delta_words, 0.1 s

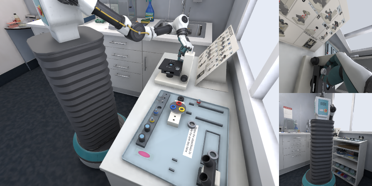R 250 427 814, -34 91 -25, 59 0 -81, 8, tips 14 30 124, 15 61 125, 7 45 63, -10 42 56, -22 42 51. Base. Camera 1382, -2 65 76, 100 3 0

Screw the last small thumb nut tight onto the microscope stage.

R right 1 away 1 tipaway 1 ccw 9 open 1t500498500i500502500m500500500r499500500l500500500 B500500500
